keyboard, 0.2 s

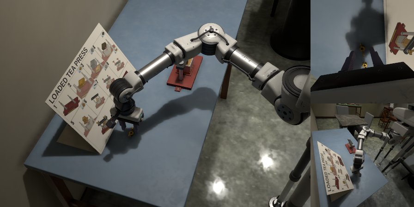R -157 1087 750, 2 100 0, -94 1 35, 44. Base. Camera 1127, -4 78 62, 100 6 0

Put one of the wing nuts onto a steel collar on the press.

> f13
